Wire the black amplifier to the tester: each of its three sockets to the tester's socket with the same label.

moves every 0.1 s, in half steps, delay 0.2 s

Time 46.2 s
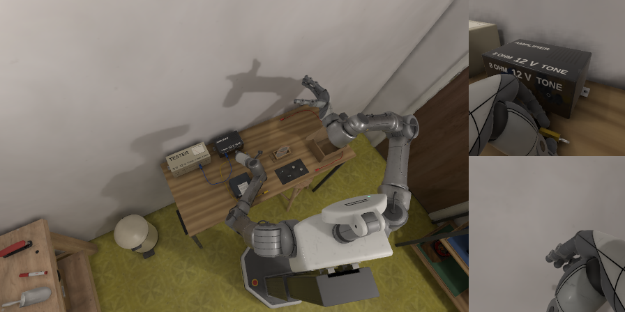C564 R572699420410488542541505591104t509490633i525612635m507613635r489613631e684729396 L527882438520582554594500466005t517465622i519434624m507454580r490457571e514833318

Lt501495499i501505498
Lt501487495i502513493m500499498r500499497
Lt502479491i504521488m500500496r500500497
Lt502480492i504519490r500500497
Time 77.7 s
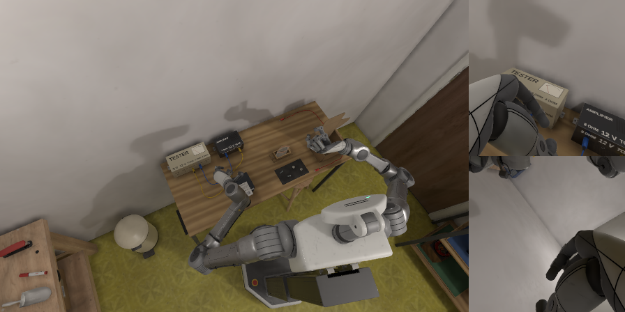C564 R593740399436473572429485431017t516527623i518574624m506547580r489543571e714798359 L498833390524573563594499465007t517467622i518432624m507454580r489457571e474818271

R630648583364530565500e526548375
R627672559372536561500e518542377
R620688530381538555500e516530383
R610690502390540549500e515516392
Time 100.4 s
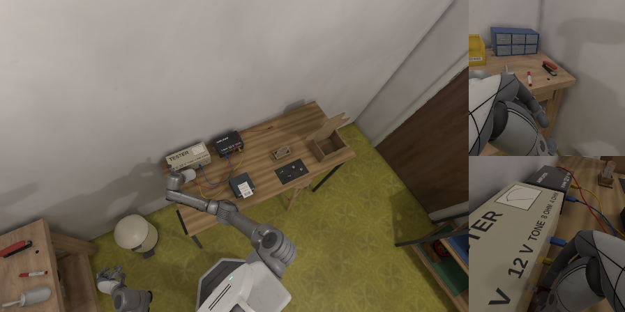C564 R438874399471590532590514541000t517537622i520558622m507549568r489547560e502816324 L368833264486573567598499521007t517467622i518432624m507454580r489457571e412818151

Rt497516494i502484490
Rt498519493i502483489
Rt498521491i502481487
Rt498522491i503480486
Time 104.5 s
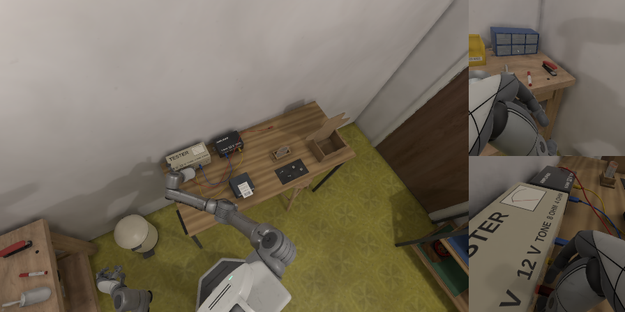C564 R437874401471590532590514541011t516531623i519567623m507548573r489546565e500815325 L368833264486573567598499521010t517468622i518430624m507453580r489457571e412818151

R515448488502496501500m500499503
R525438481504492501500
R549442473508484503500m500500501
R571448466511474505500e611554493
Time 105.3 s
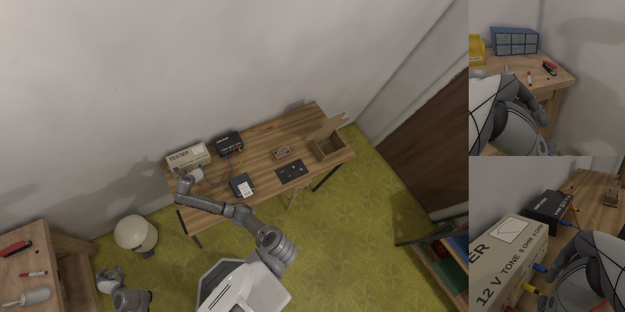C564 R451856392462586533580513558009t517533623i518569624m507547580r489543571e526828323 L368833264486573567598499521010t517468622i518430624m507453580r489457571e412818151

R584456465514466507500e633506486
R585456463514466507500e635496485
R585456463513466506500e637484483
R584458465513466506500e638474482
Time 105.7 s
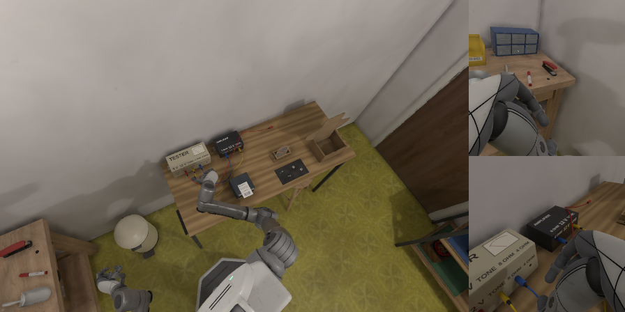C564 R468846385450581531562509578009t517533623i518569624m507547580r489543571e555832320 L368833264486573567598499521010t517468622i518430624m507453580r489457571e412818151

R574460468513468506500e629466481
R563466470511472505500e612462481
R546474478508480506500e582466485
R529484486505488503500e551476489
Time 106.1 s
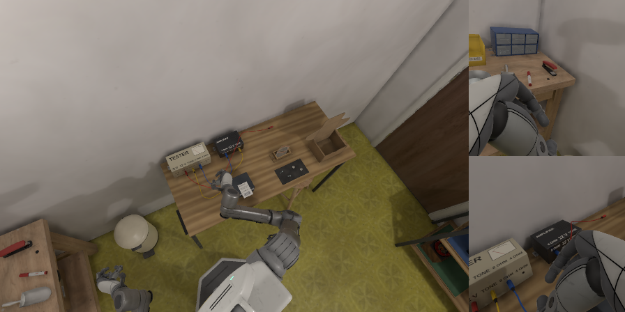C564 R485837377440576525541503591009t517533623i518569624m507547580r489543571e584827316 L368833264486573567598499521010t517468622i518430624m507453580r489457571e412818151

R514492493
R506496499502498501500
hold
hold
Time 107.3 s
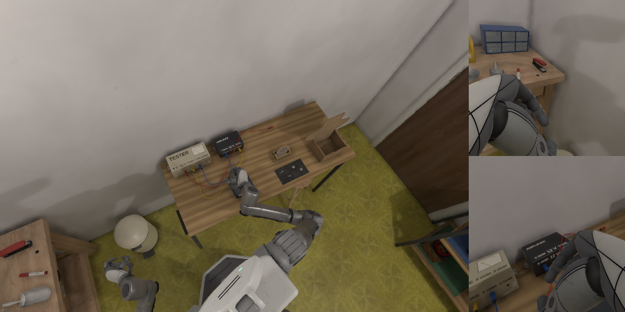C564 R505833382437573525536500593009t517533623i518569624m507547580r489543571e606822316 L377833278490573567599499516010t517468622i518430624m507453580r489457571e415818161

B504446465
B504440462
B504436459
B504433457
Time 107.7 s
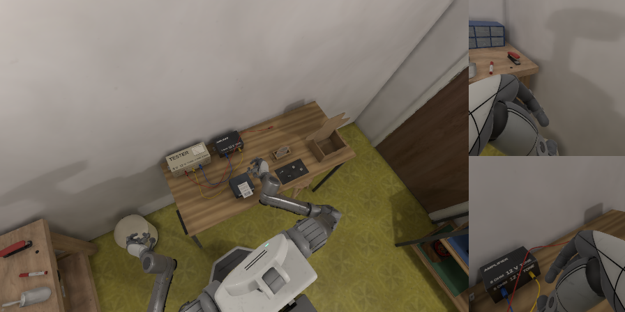C564 R536833397439573531545500589009t517533623i518569624m507547580r489543571e628822321 L398833306496573568600499507010t517468622i518430624m507453580r489457571e424818185

B504431455
B504429454
R501498496 B504428453
B504428453
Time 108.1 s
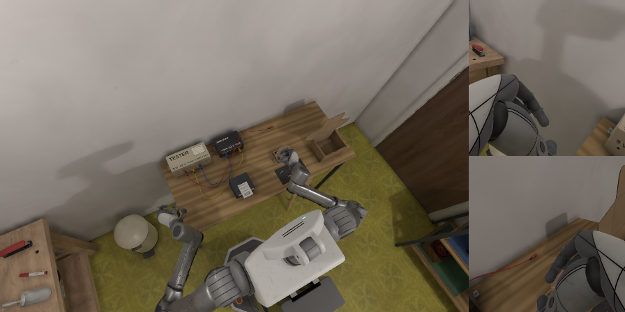C564 R581833414444573538556500583009t517533623i518569624m507547580r489543571e661822326 L432833341505573568600499494010t517468622i518430624m507453580r489457571e441818216

B504429454
B504432456
B504435458
B504438460
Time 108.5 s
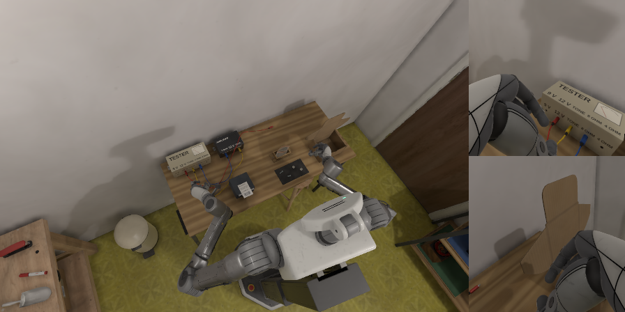C564 R629833424449573546567500574009t517533623i518569624m507547580r489543571e697822326 L472833373514573566598499480010t517468622i518430624m507453580r489457571e464818248

B504443463
B503448466
B503454471
B503461475
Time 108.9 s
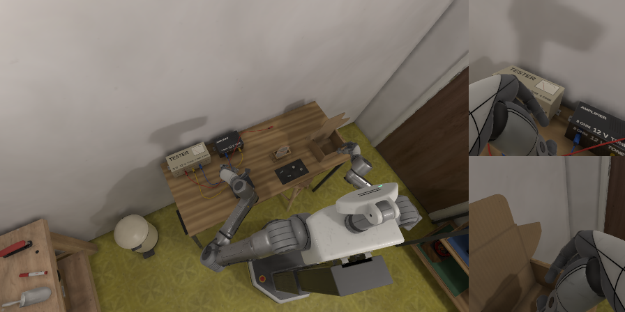C564 R671833428455573551575500566009t517533623i518569624m507547580r489543571e727822322 L509833395522573564595500469010t517468622i518430624m507453580r489457571e487818273

B503468479
B502476484
B501484490
B501492495
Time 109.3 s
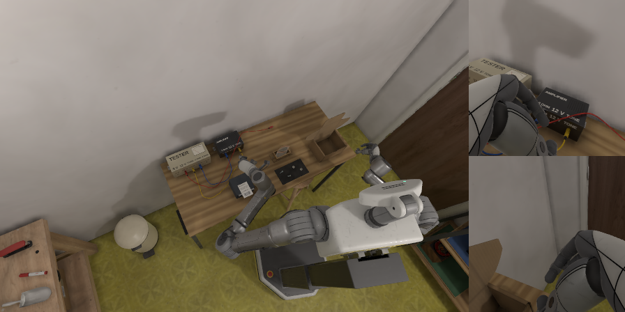C564 R697833427459573554580500561009t517533623i518569624m507547580r489543571e747822318 L533833407526573563592500462010t517468622i518430624m507453580r489457571e503818288

hold
hold
hold
hold
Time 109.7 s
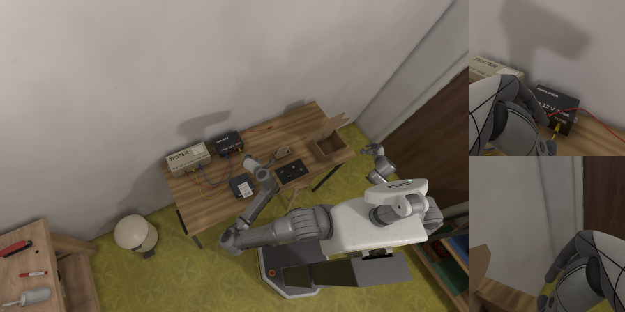C564 R701833427459573555580500559009t517533623i518569624m507547580r489543571e752822317 L537833409527573562592499461010t517468622i518430624m507453580r489457571e508818291

hold
L508504513500504500500
L512512529499508502500
L518522553499512502500
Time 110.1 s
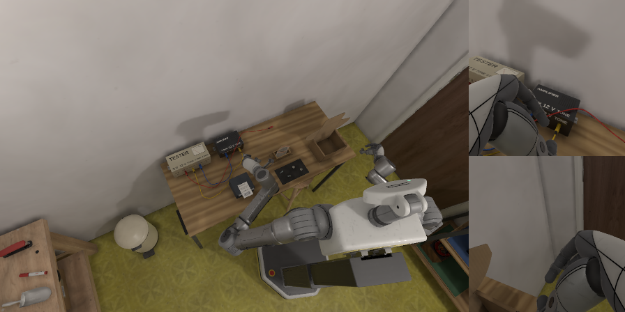C564 R701833427460573555580500559009t517533623i518569624m507547580r489543571e752822317 L537833409527573562592499460010t517468622i518430624m507453580r489457571e508818291

L525530570499516502500e504504563
L531536583498520503500e502500576
L533538590498524503500e507498582
L536538594497524501500e513498584
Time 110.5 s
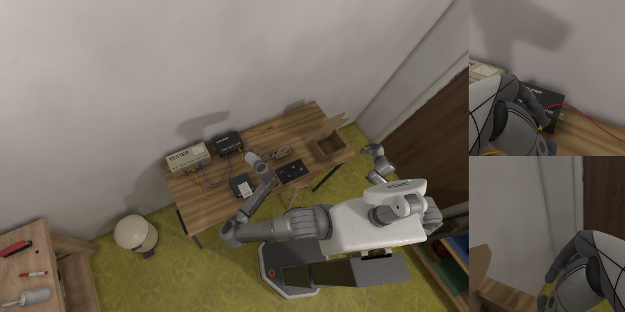C564 R701833427460573555580500559009t517533623i518569624m507547580r489543571e752822317 L542839422532574558587500451010t517468622i518430624m507453580r489457571e508819300

L536538594499524502500e517496586
L535538596498522503500e520494588
L535540596498522503500e525492589
L535538596498524503500e528488591
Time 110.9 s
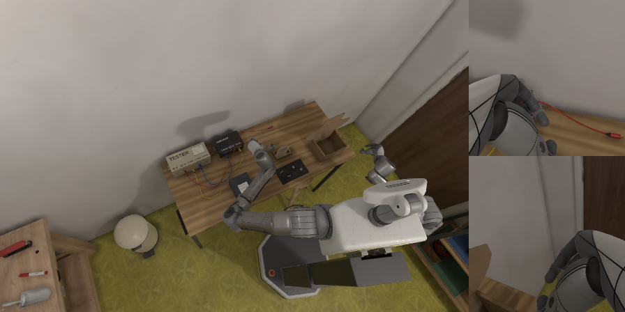C564 R701833427460573555580500559009t517533623i518569624m507547580r489543571e752822317 L550848442541576550577501437010t517468622i518430624m507453580r489457571e511819318

L536538594498524503500e532484592
L534538593498522503500e538480593
L536538594499522502500e546474596
L531536586499522502500e548472593
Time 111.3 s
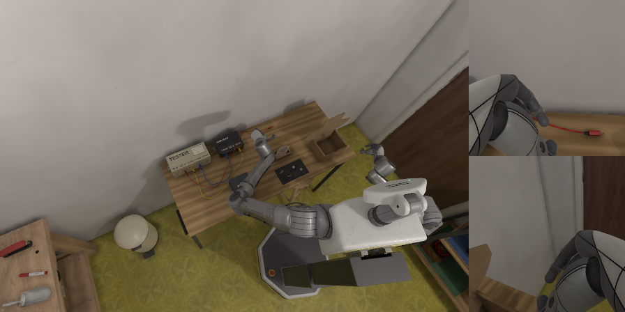C564 R701833427460573555580500559009t517533623i518569624m507547580r489543571e752822316 L558857462547578541565500424010t517468622i518430624m507453580r489457571e517816337

L526530576498518503500e550472584
L520520557499512502500e542476567
L511510537501508503500
L503504517
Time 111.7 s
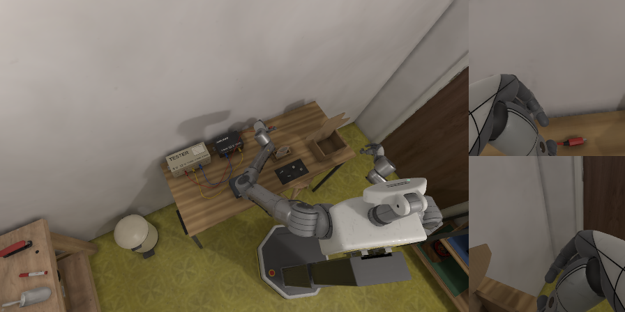C564 R701833427460573555580500559009t517533623i518569624m507547580r489543571e752822316 L564865480551580532553500415010t517468622i518430624m507453580r489457571e526811356

hold
L499498497500500500500
hold
hold
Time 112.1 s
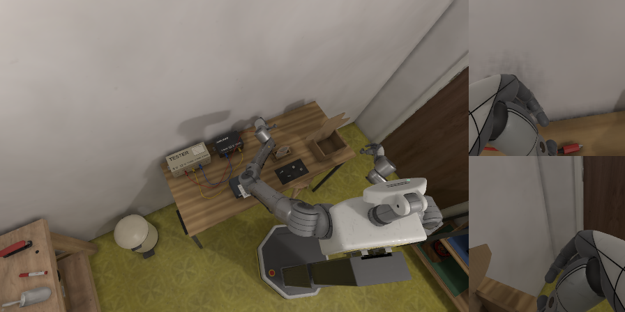C564 R701833427460573555580500559009t517533623i518569624m507547580r489543571e752822316 L566866484551580531551500414010t517468622i518430624m507453580r489457571e530808362

hold
hold
L498498496
L498500496
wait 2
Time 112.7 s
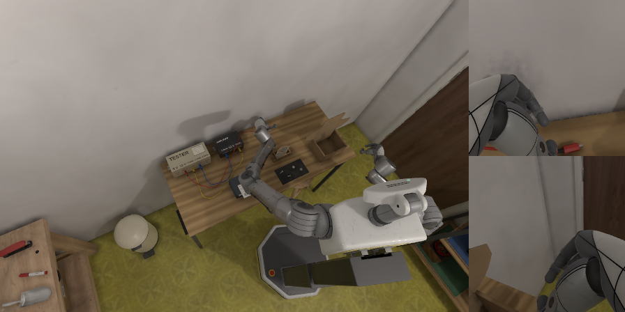C564 R701833427460573555580500559009t517533623i518569624m507547580r489543571e752822316 L565866484552580531551500414010t517468622i518430624m507453580r489457571e530808362

hold
L509508504500502500500
L519520511500506500500
L530530516500508500500
L535536519500510500500
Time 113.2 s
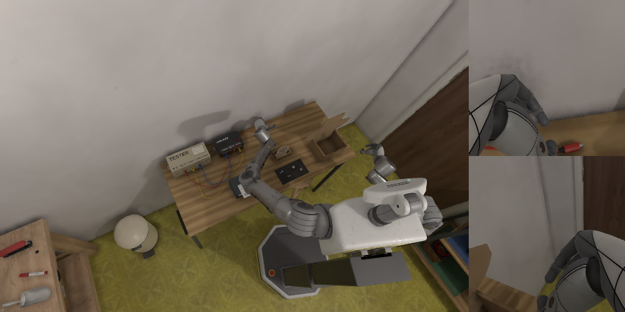C564 R701833427460573555580500559009t517533623i518569624m507547580r489543571e752822316 L566867484552580530550500414010t517468622i518430624m507453580r489457571e531808363

L534538518500508500500
L525536512500506500500
L516532506502504501500
L505522503502502501500
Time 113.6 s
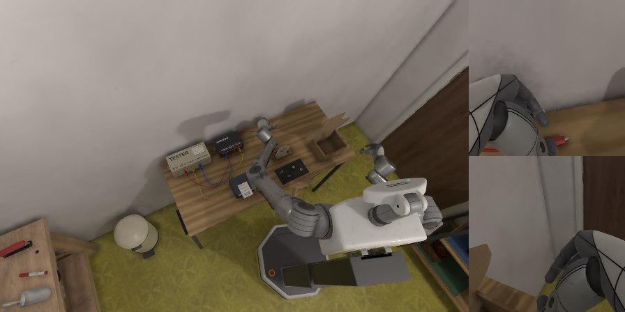C564 R701833427460573555580500559009t517533623i518569624m507547580r489543571e752822316 L573875488554580527544500410010t517468622i518430624m507453580r489457571e541808369

L501520498
L499514497
L501508496
hold
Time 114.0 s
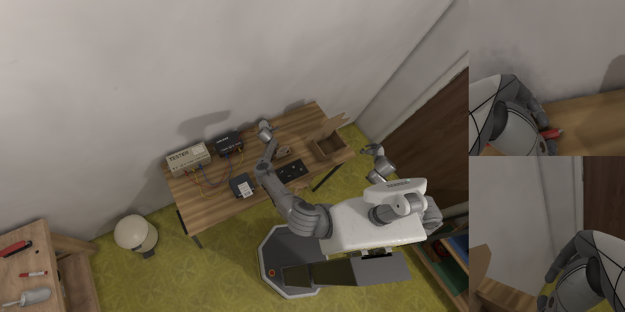C564 R701833427460573555580500559009t517533623i518569624m507547580r489543571e752822316 L575881490554580526542500409010t517468622i518430624m507453580r489457571e549807373

Li499499500
hold
Lt500499501i500502500
Lt501496500i501505500
L499504494
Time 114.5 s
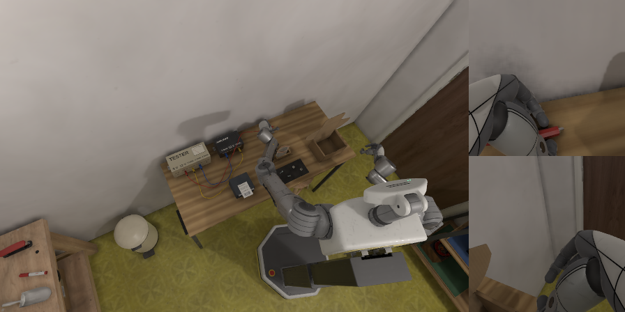C564 R701833427460573555580500559009t517533623i518569624m507547580r489543571e752822316 L575882490554580526543500410010t517468622i518431624m507453580r489457571e550807373

Lt501496500i501505500
L498502496t500496501i500505500
Li500505500
Lt500496500i500505500
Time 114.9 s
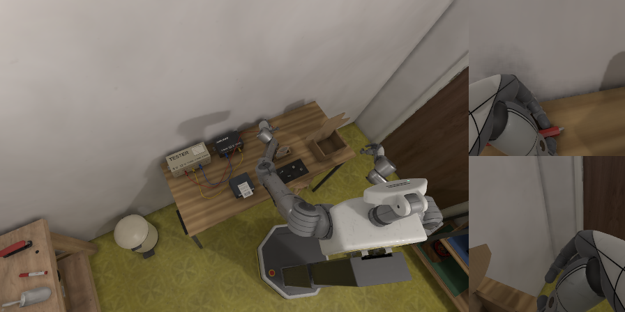C564 R701833427460573555580500559009t517533623i518569624m507547580r489543571e752822316 L575882490554580526543500410005t517465622i519435624m507453580r489457571e550807373

L499502494t501496499i501505498
Lt501486495i502513493m500500497r500499498
Lt502478491i504521487r500500497
Lt503477490i505522486m500500496r500500497
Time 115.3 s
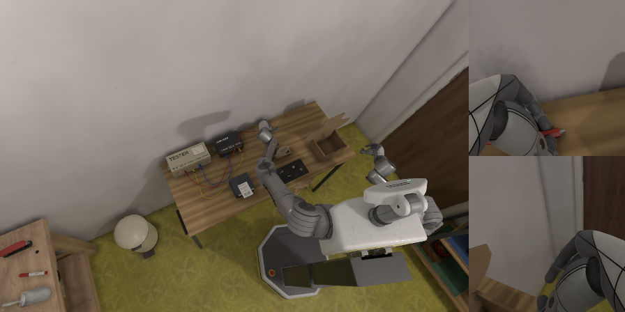C564 R701833427460573555580500559009t517533623i518569624m507547580r489543571e752822316 L575882490554580526543500410001t517463622i519439624m507454580r489457571e550807373

L499498494t502478491m500500497r500500497
L499484494t502478491i504521487m500500497r500500497
L499464494t502480492i504519489m500500497r500500497
L498442484501496498500t501485495i503514493m500500497r500499497
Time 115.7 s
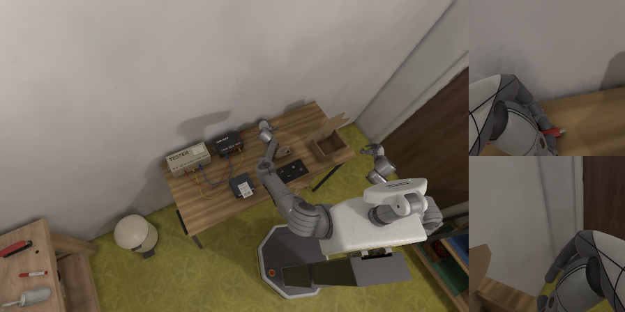C564 R701833427460573555580500559009t517533623i518569624m507547580r489543571e752822316 L575883490554580526543500410000t518462621i519440623m507453576r489456567e550807373

L500426471501492498500t501486495m500500497r500499497e435508464
L497420450500482500500t502483494i502516491m500500497r500499497e433520445
L496418430501474498500t502481491i498516490m500500497r500499497e443532430
L495420417501468498500t503478490i500518488m500499497e458538426
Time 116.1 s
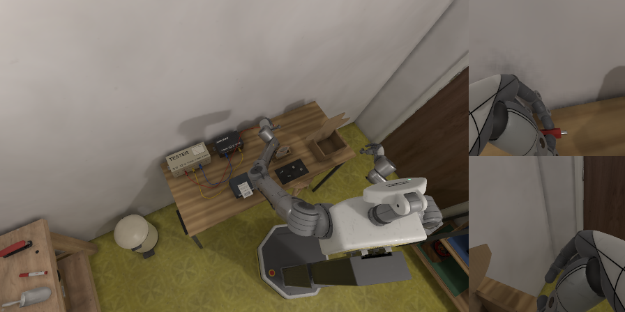C564 R701833427459573555580500559009t517533623i518569624m507547580r489543571e752822316 L575872487553580528546500411000t518462622i525442623m507453572r489455564e539809367

L495420415501466498500t502477489i504519487r500499499e471534435
L495424415501466498500t502477489m500499499r500499499e482530444
L493426413499466497500t502477489m500499499e491526453
L490430411499464497500t502478489e499524458
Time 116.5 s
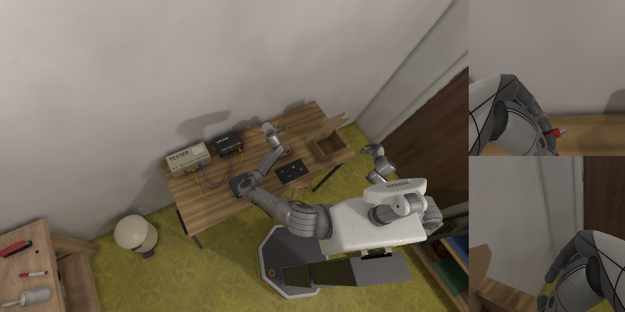C564 R701833427459573555580500559009t517533623i518569624m507547580r489543571e752822316 L574855472546580539564501423000t518462622i519441623m507452568r489454561e529816352

L484434410500460500500t502478490e508526462
L474446406497456501500t502477490e515528464
L463460405497454501500t502477490e516528465
L449480408496452499500t501477490e517528461
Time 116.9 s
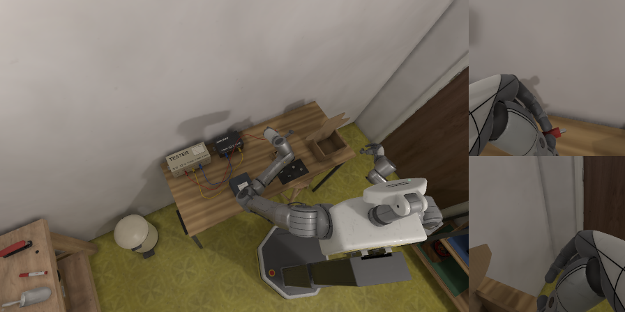C564 R701833427460573555580500559009t517533623i518569624m507547580r489543571e752822316 L571839454534579551583501444000t518462622i520441623m507451568r489454560e528822341

L438498413496450499500t501478489e516526458
L430516421494452501500t501478489e512522457
L424530430494454501500t501478489e509520458
L419540438493454500500t501478490e508518460
